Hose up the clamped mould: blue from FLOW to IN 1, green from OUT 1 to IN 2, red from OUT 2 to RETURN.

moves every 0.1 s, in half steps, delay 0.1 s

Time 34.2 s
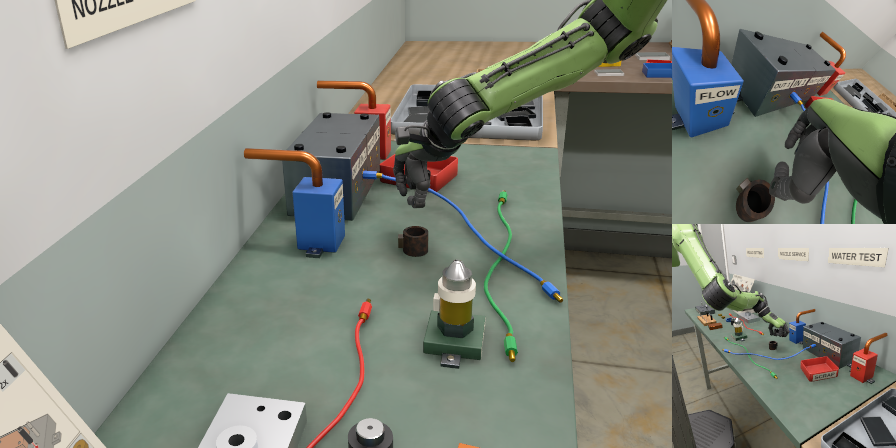C527 R524622504490600501469496595012t517528607i517566608m506544574r490540566e602553508

B455495575
R500502500 B459495568
B463496557
B470496543
R500500503 B479497530
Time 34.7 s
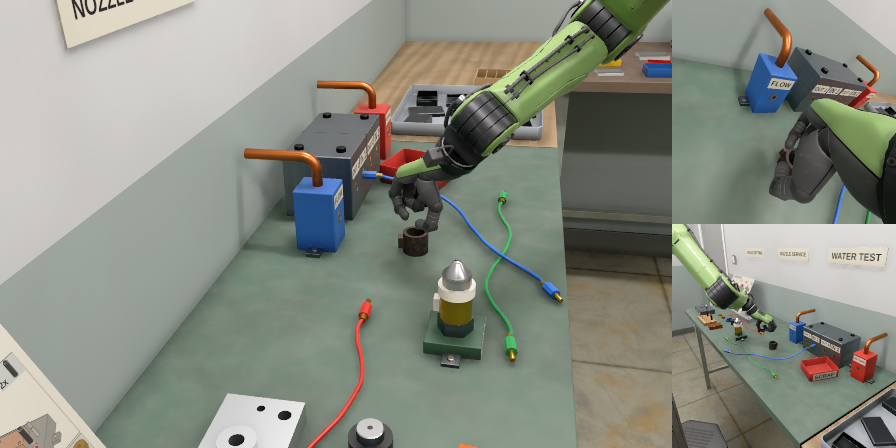C527 R525622482490600498445497583012t517528607i517566608m506544574r490540566e599553507

B488497516
R497502500 B495498504
hold
hold
hold
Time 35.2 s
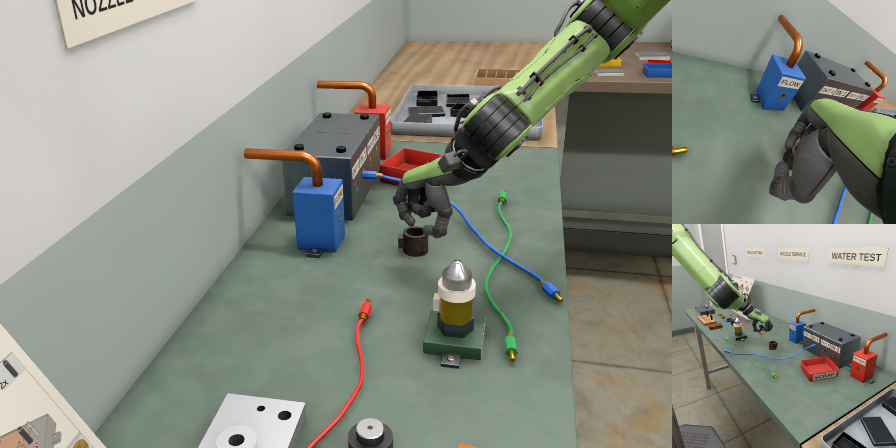C527 R527622479490600497440496580012t517528607i517566608m506544574r490540566e599553508

hold
R511502496498492499500 B500500500
R521504491496482499500
R529506488494472498500
R534506484493468496500
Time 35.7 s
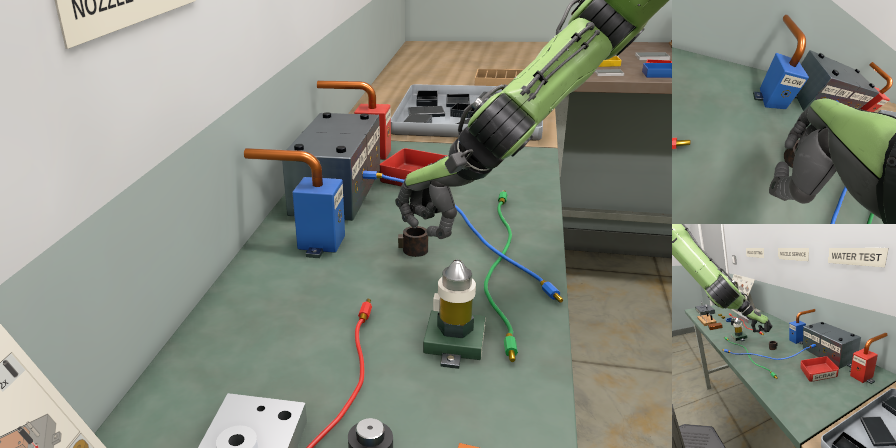C527 R529622478491600496435498576012t517528607i517566608m506544574r490540566e600551510

R538506483493466496500
R540506481491464495500
R540506484491464495500
R538504483491464495500
R540504484490466494500
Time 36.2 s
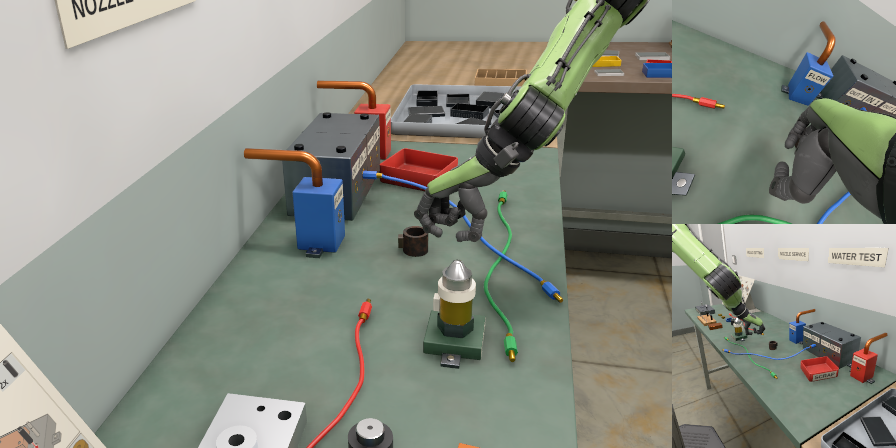C527 R539624473497599487415505552012t517528607i517566608m506544574r490540566e604541518

R540504484490466494500
R543504484490464494500
R543506484490464494500
R543508487490466494500
R542510488488466495500
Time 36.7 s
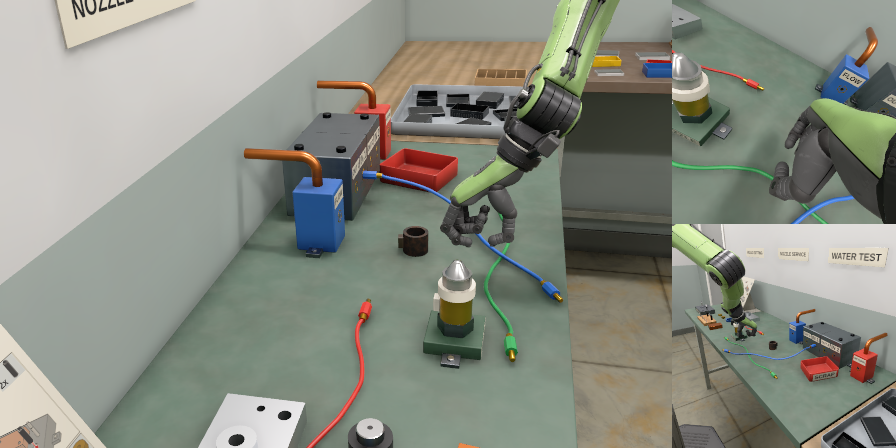C527 R550625469508597479403513520012t517528607i517566608m506544574r490540566e604531524

R540512490487466497500
R541514492486466498500
R541516498486466501500
R540514500485468503500
R540514502482470506500
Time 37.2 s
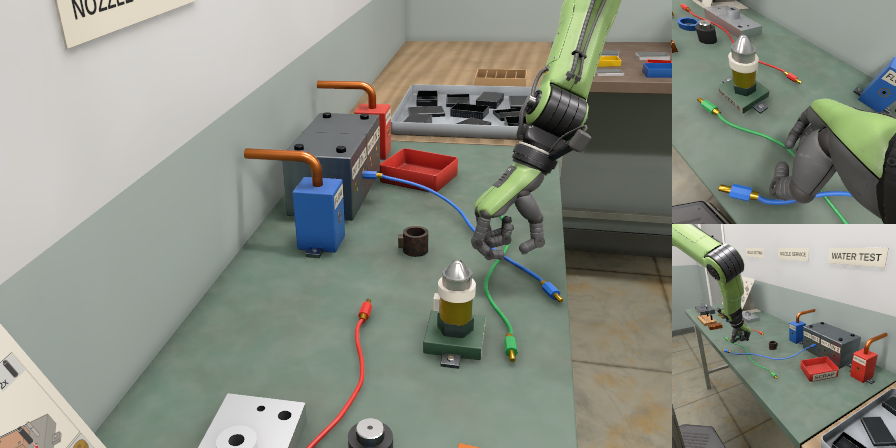C527 R561628466518594472402515487012t517528607i517566608m506544574r490540566e607528526

R539514504482474509500
R533520502487486510500
R525524498492498509500
R514518496496502507500
R505506497
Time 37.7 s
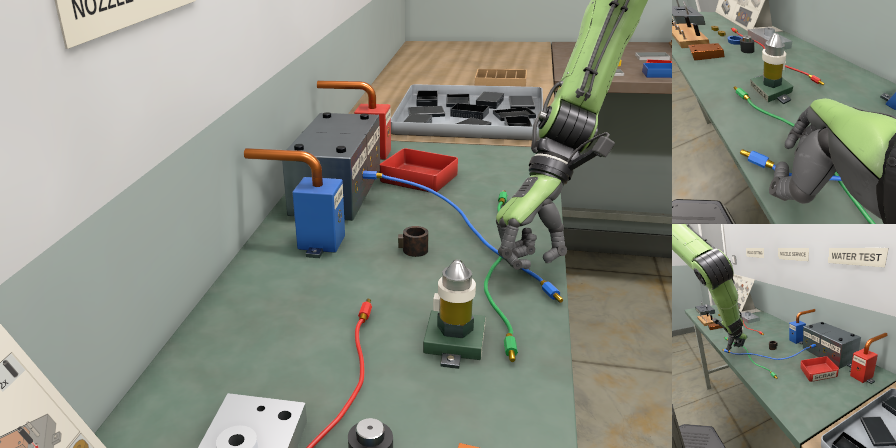C527 R570633466517592463405505469012t517528607i517566608m506544574r490540566e617532524

R500500500500500500500
hold
R500500500
R504506493502504501500
R504512485500508503500
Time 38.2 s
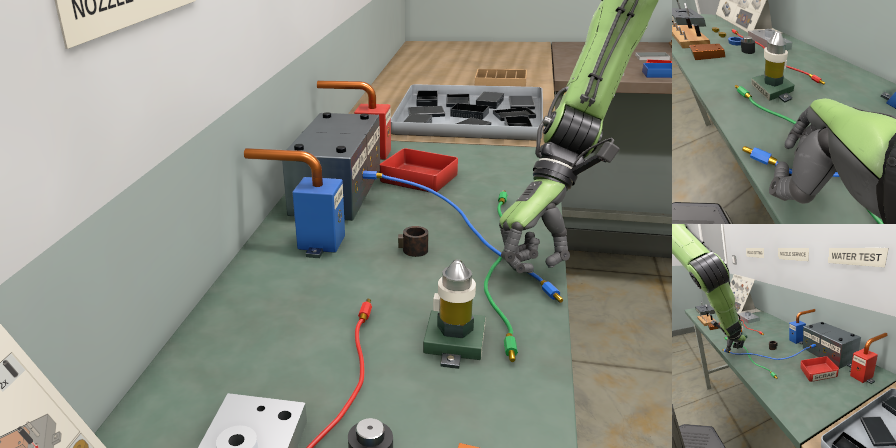C527 R571634466516592463405504469012t517528607i517566608m506544574r490540566e619533524

R504520485500510503500
R505526488500510503500
R504526493500508503500
R501520496502506501500
hold
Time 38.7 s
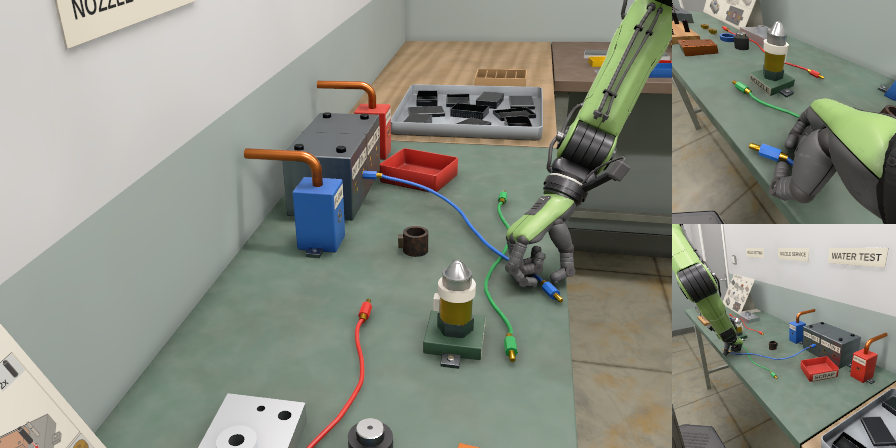C527 R572640463510592462403501477012t517528607i517566608m506544574r490540566e627541519

R500504500
R500502500
Rt500504500i500496500
R500502500500500500500
Ri501496500
Rt500503500i501496500
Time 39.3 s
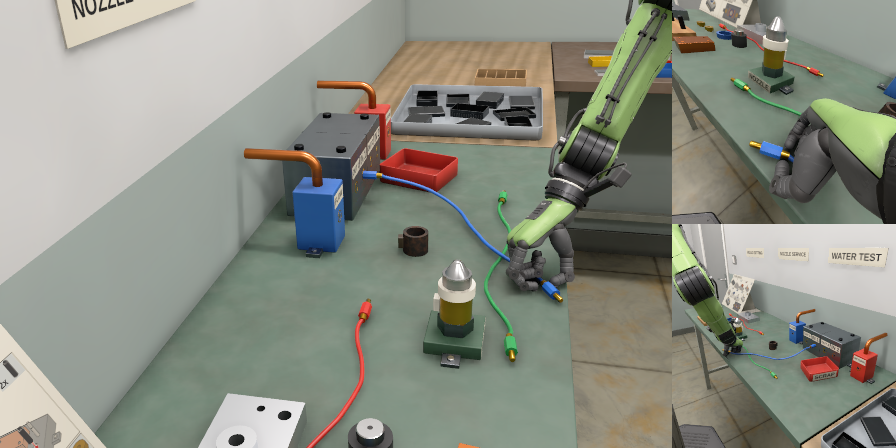C527 R572641463509592462402501478009t518530606i518564607m507544574r490540566e628542517

Ri501496501
Ri500496501
Rt499502501i500496501
Rt499503500i500496500
Rt499502500i500495500
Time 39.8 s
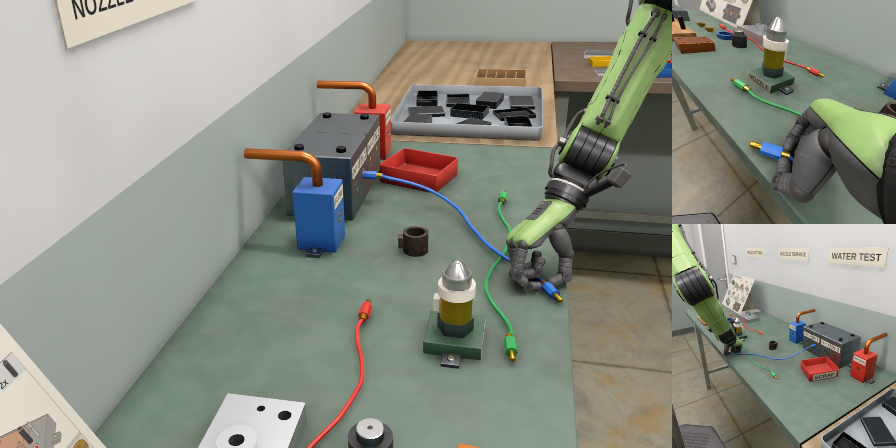C527 R571641462509592462402501478002t518534606i519558608m507544574r490540566e628542517

Rt500503498i500497498r500500499
Rt501507496i502493496m500500497r500500497
Rt501512493i502490493
Rt501511494m500500497r500500497
Rt501510496i502491496m500500497r500500497
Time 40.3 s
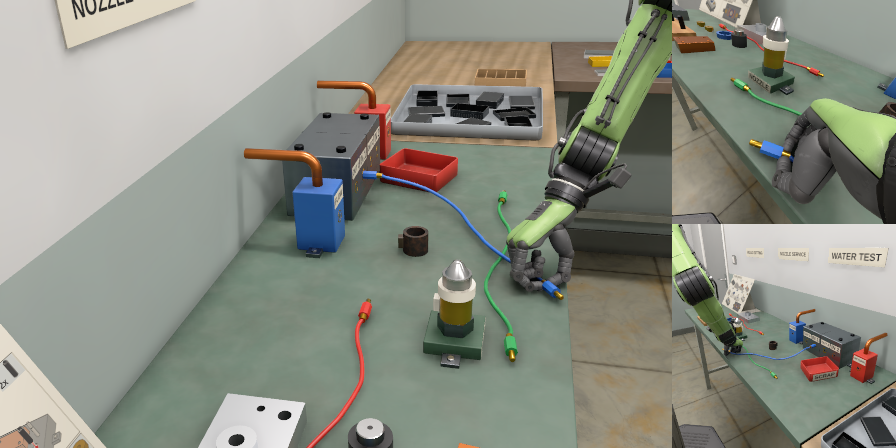C527 R571641463509592462402501478000t518535605i519555607m507544572r490540563e628542517

Rt500505498i501495498m500500497
Rt500504499i500496499m500500497r500500497
Rt500506498i499494498m500500497r500501497
Rt500505498i500494498m500500497
Rt501507497i501493497m500500497r500501498
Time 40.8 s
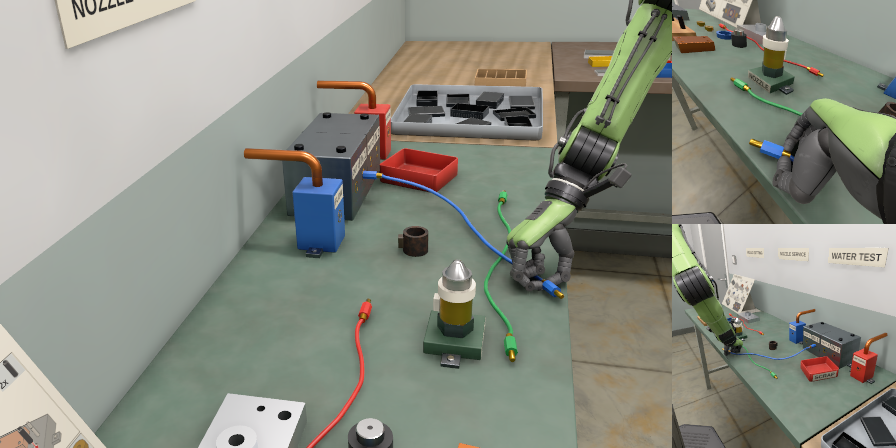C527 R571641463509592462402501478000t517536606i519555607m507544567r490541559e628542517

R501488508501498496500t501509496i502491496m500500497r500501498
R499468523501494490500t501510495i502490495m500501498
R495454522504498483500i501491495m500501498r500501499
R489450507511508478500t501506498i500495498r500501499
R487452491517516480500
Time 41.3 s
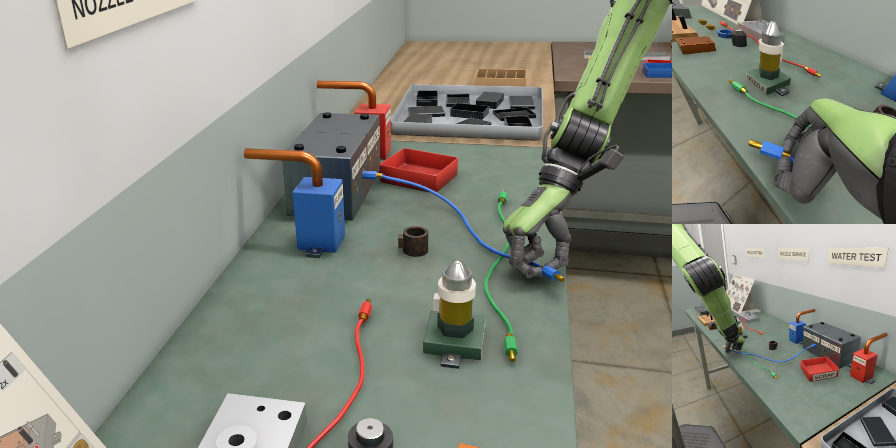C527 R571635466516592464403508477000t517536606i519555607m507545563r490542556e620534523

R487454484520522486500t501507497i501494497
R487456484522526490500t501509496i501492496
R488454490521530494500t501511495i502491495
R487454497521530497500t501512494i502490494
R485454503520532501500t502513493i503488493
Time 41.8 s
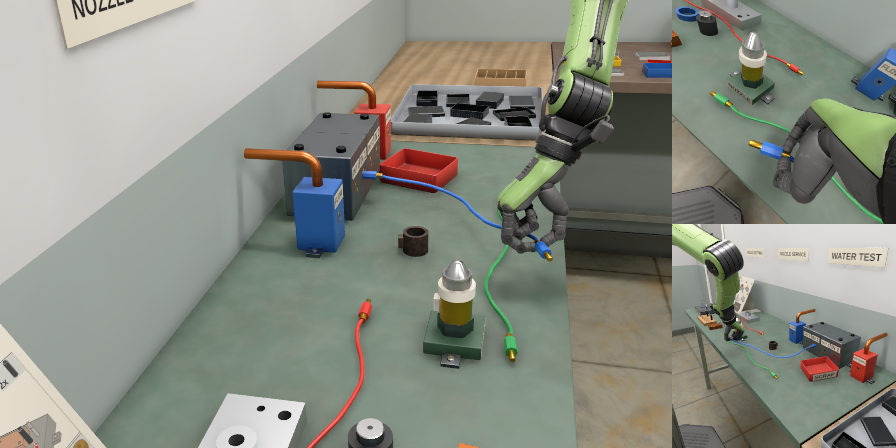C527 R568624464523594475403523497000t517535606i519555608m507545563r490543556e606525527

R479456506517532504500t502513493
R475458511518532507500
R470464517515532510500t502511494i502490494
R463470521511532512500t502512493i502489493
R458474525510532513500t502511494i502490494
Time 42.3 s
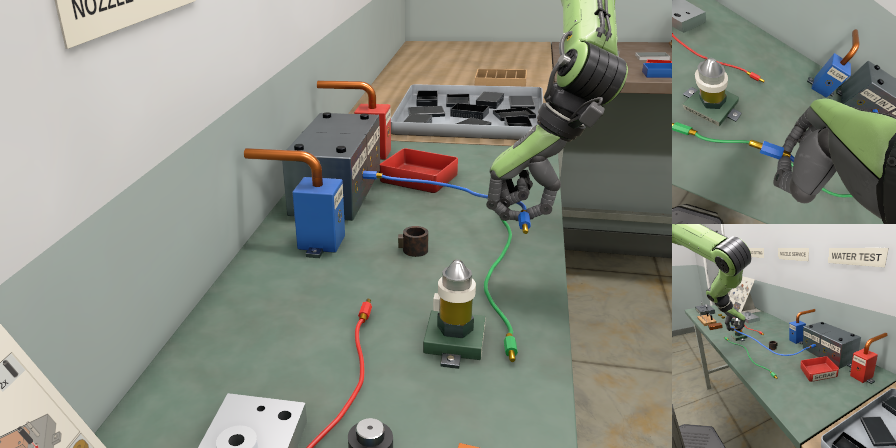C527 R562612466513598486407516532000t517536606i519555608m507545563r490543556e599523526

R452480525508532515500t502507497i500493496
R451486527507534516500t501505498i498494497
R453488528507534516500
R454490529505532515500
R454494529505532515500
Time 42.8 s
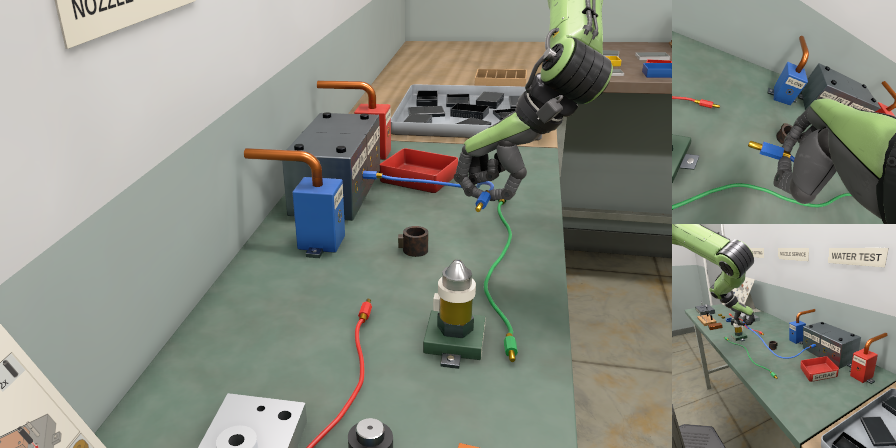C527 R549607474495600492420501560000t517536606i519555608m507545563r490543556e595526524

R457498529504534514500
R458500530504534514500
R458500530504534514500
R457500529505536512500
R457502529504536511500
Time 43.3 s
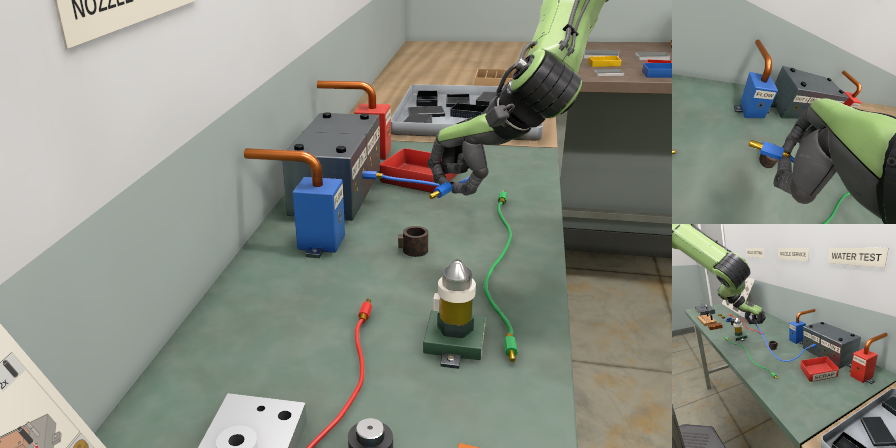C527 R537607482481598499443490582000t516536606i519555608m507545563r490543556e597535520

R458502527504534511500
R458502527505534510500
R458502527504536508500
R460506526502536510500
R461508524501536508500
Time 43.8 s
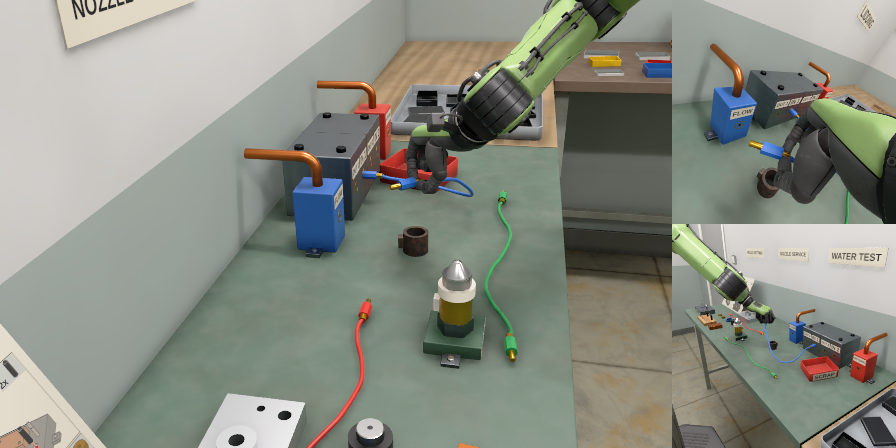C527 R525608489474596510474483595000t517536606i519555608m507545563r490543556e594547512

R464512524500536506500
R468516525500536506500
R471522525498536506500
R475532523498536506500
R476544522495534506500
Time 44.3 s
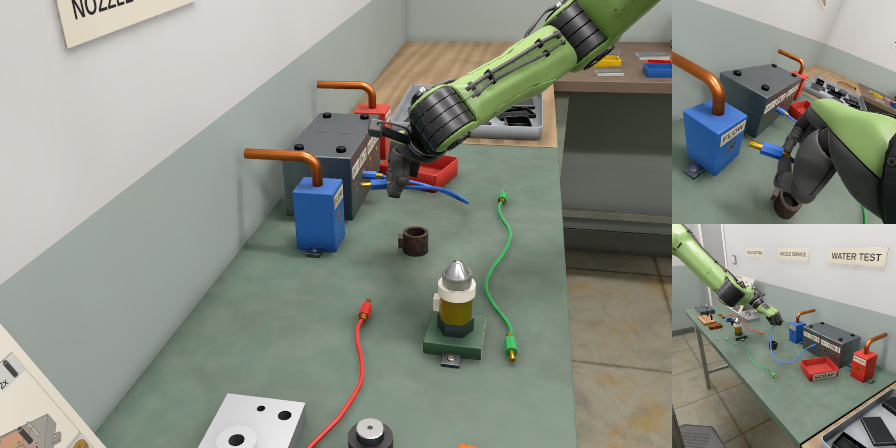C527 R516612496473595519509483598000t517536606i519555608m507545563r490543556e587555501

R478560520492530506500t502508497i502493496
R481566516489522504500t502509496i502491495
R488560508490510502500t502510495i502490494
R493540505493504502500t502511494i501489493
R499518502t502513493i501488492
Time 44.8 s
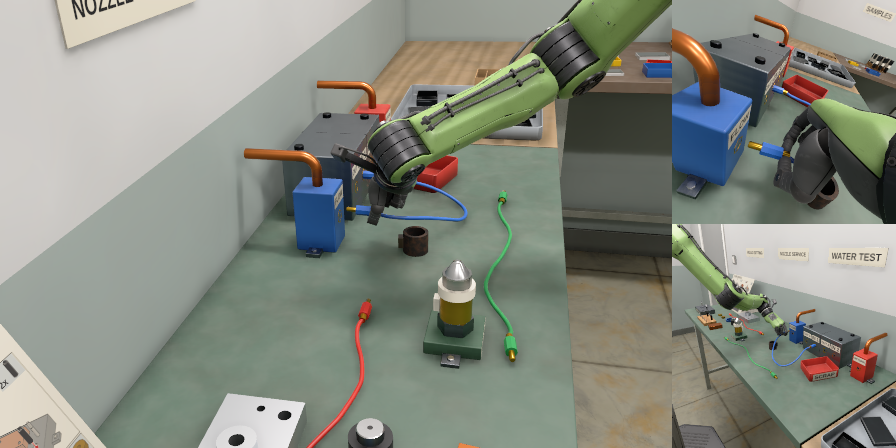C527 R510627501475595518532491594000t517536606i520555608m507545563r490543556e581561489

Rt502511495i500490494
Rt502507497i499493496
Rt502506498i501494497
Ri501494497
R497498500501504496500
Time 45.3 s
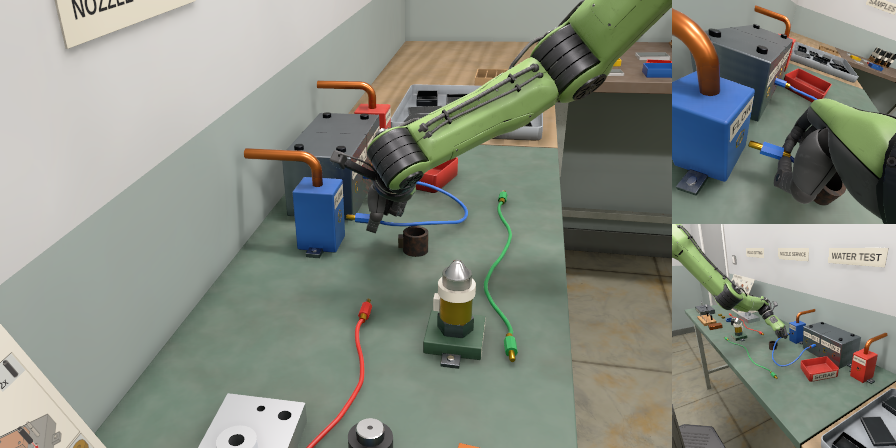C527 R510630501474595517532492594000t516536606i519555608m507545563r490543556e581562488

R494496500502512488500
R492496501502514488500
R492498501
R492500501498502499500
R492498504
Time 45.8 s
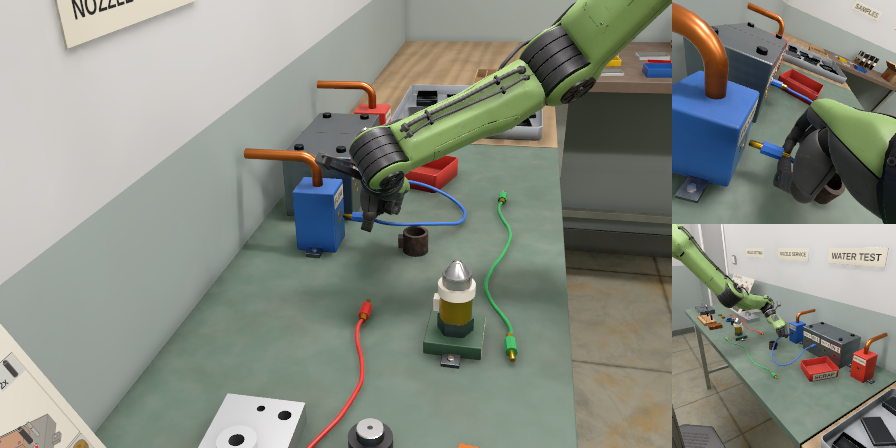C527 R509629501481596519539489592000t517536606i519555609m507545563r490543556e576561484

R492498504
R490498502
R489500501
R489500501499500502500
R489498501
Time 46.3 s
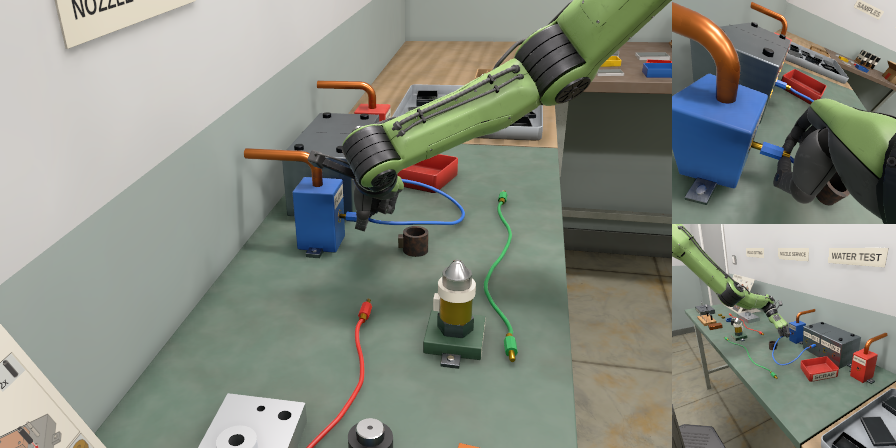C527 R506629502482597518539490592000t516536606i519555609m507545563r490543556e574561483

R486496501t502508496i502492495
R485496503t502509496i502491495
R482498503497500500500t503510495i502490494
R480498502t503511494i502489493
Rt503512493i502488492
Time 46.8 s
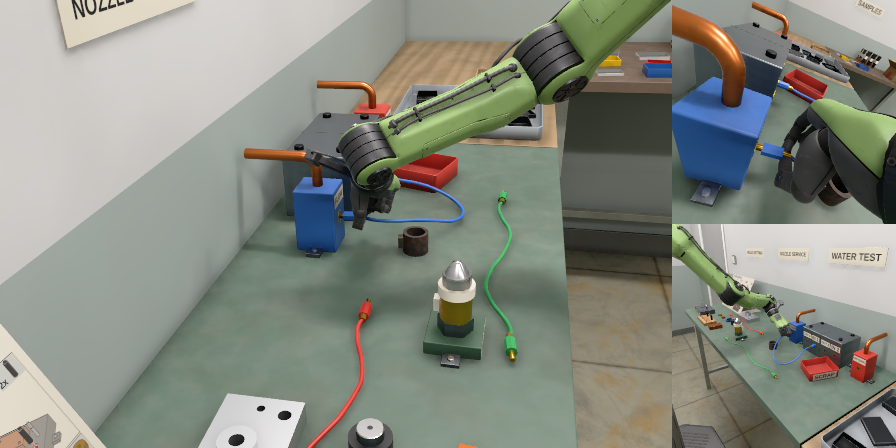C527 R505629502481597517539491592000t516536606i519555608m507545563r490543556e572560482

Rt504513493i503487492
R500500500500500500500
hold
R497500500
hold
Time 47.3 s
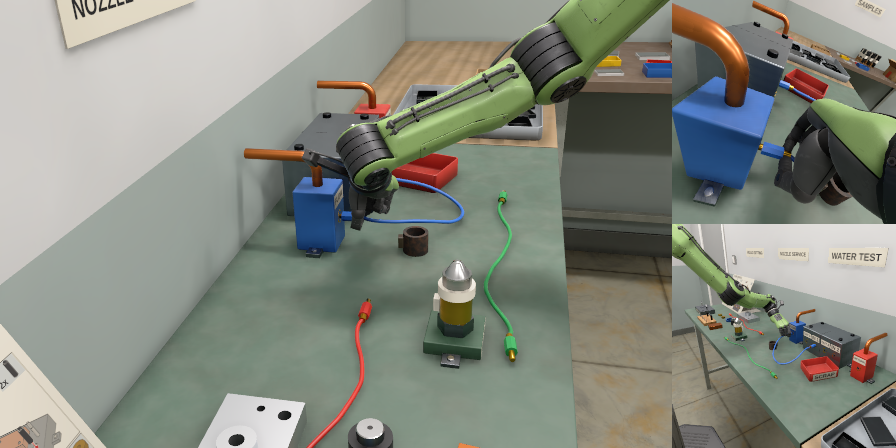C527 R504629502482597517539491592000t516536606i519555608m507545563r490543556e572560482

hold
hold
hold
R492498501499498502500t503516491i503485490
R486498501i504484489
R482496500t504517490
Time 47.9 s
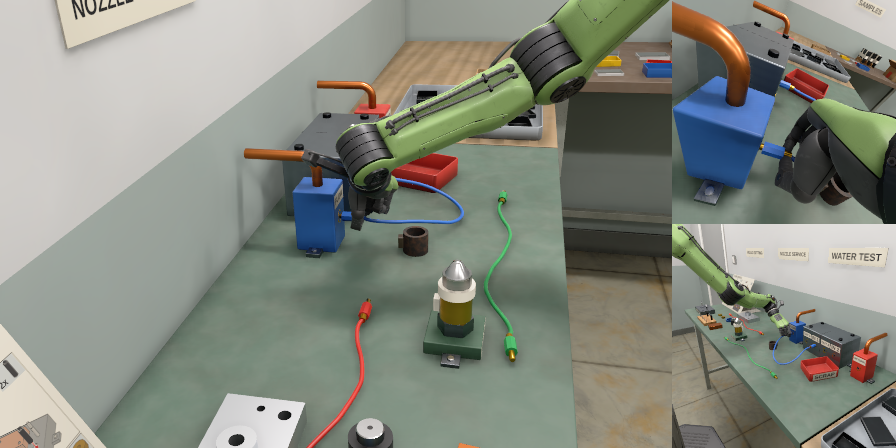C527 R504629502481597517539492592000t516537606i519555608m507545563r490543556e572560481

R474496499497500500500t504516491
R472496499496498502500
R469494500
R469494503497498503500
R472496505
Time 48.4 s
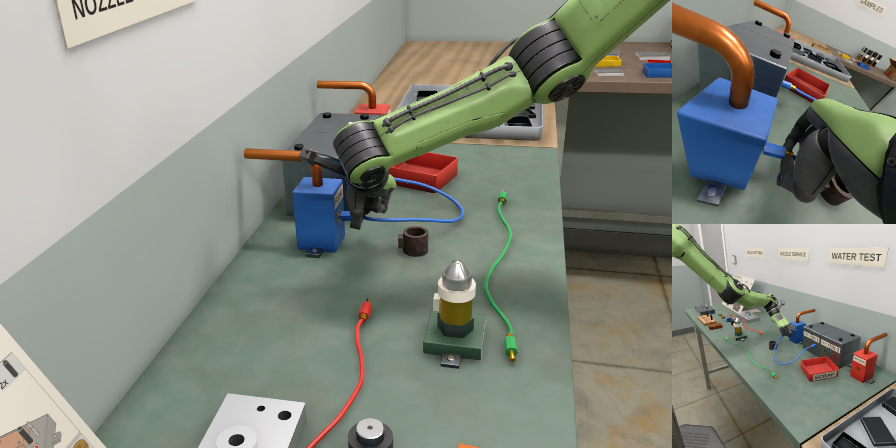C527 R503629503482597516540493592000t514538605i518556608m507545563r490543556e570559480

R472496508
hold
R479494506
R478494505499498502500
R478494505
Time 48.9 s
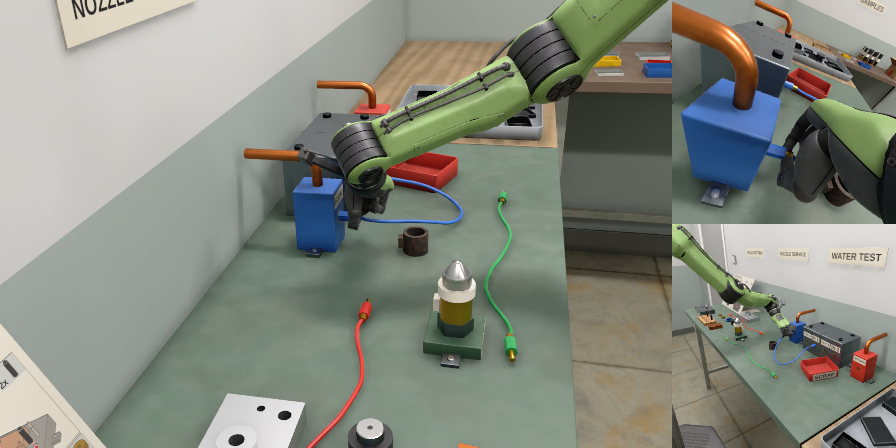C527 R503629503481597516540493592000t514538605i519556608m507545563r490543556e570559480

hold
R479494503
R485496503
R492496501500498500500
R498498499501498498500
R504498498
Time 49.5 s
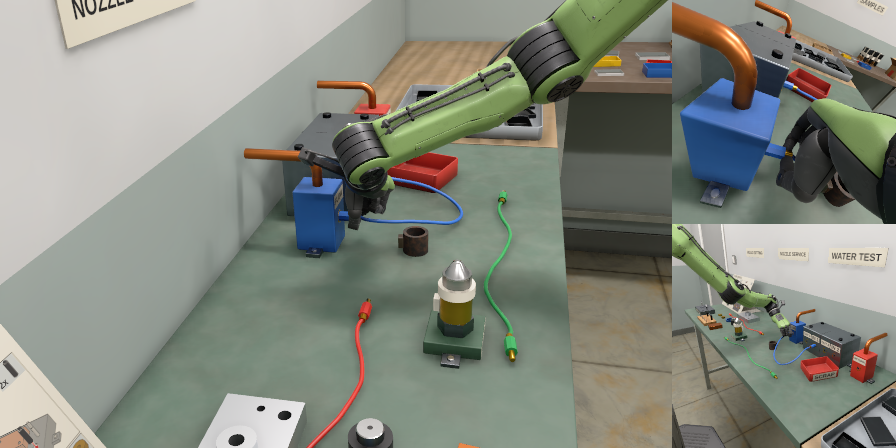C527 R503629503481597516539492592000t515538605i519556608m507545563r490543556e570559481

R507498498
R508498496t504514492i503485490
R508498496500500500500t504515492i504484490
R507500498t504516491i504483489
R507500501
hold
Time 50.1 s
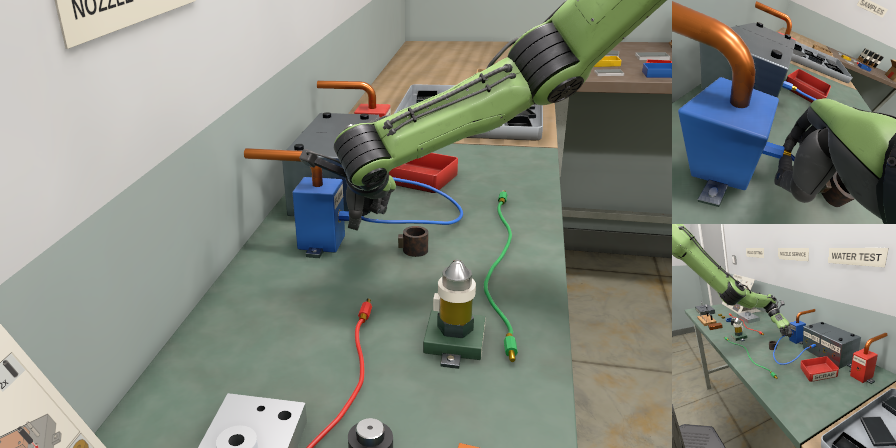C527 R503629503481597517539492592000t516538605i519555608m507545563r490543556e572560482

Rt503516491
R506500500t502510494i502490492m500499503r500499502
R503498497t501499499i500501498m500499506r500499505
Rt501492502i499510499m500499510r500496507
Rt500491501i496511499m499500509r500498507
Rt500491501i498510500r500499506
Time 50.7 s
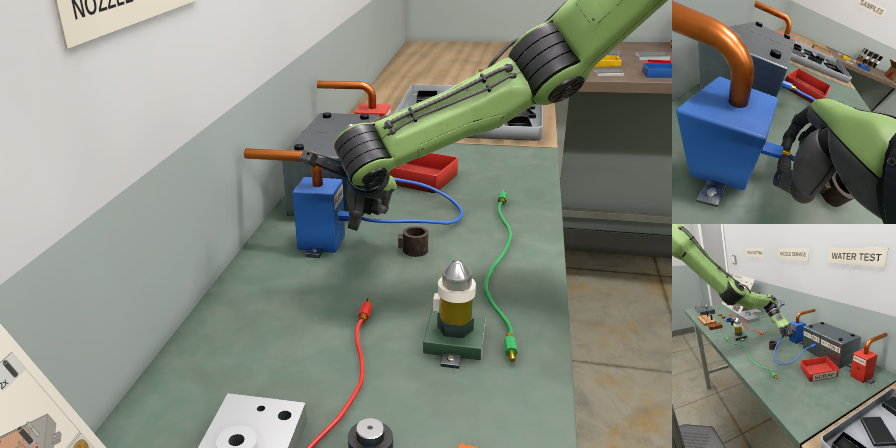C527 R504629503481597517539492592001t517535606i520558608m507544568r490541560e571560481

R500496500t500496500i498504500
R507482498504500498500t500495500i499504500m500500501
R518466494507500498500i499503500
R530462486508500499500
R539468478508502499500
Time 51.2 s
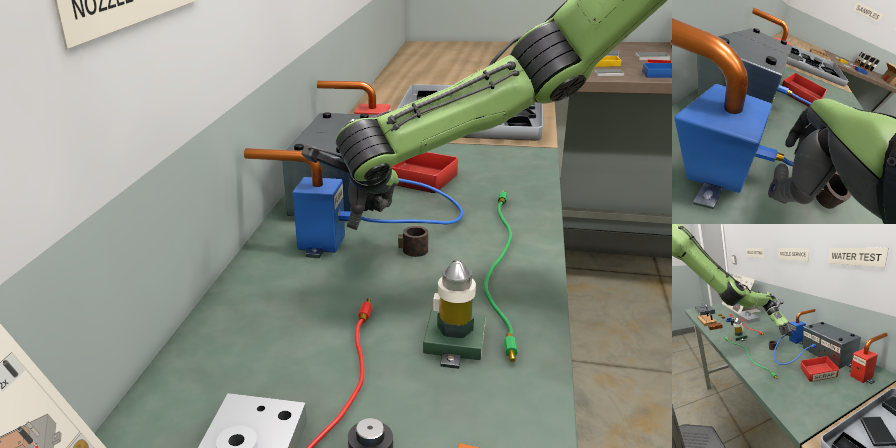C527 R505625502482596519539489592016t517525606i517569607m506544574r490540566e573560484

R545482475
R543494474503502500500
R528500482
hold
hold
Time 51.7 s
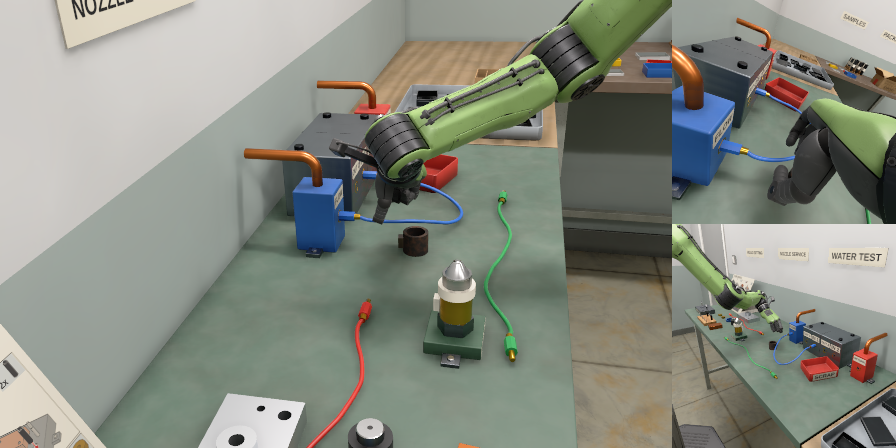C527 R515621497482596524540485591018t517524607i517570607m506544574r490540566e580561488

hold
hold
hold
B501500497
B504500488
